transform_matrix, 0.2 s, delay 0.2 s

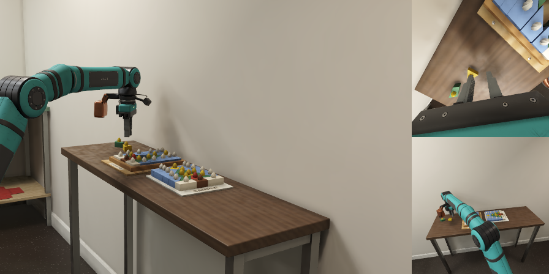R 699 628 80, 0 -1 -100, -42 -91 0, 28. Camera 312 -1240 437, 35 92 -19, 93 -36 3
matrix: 0.908 -0.418 0.002 0.699 -0.418 -0.908 -0.005 0.628 0.004 0.004 -1.000 0.080; gripper: 0.028

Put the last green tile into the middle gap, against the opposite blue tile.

matrix: 0.909 -0.417 0.001 0.687 -0.417 -0.909 0.000 0.739 0.001 0.000 -1.000 0.069
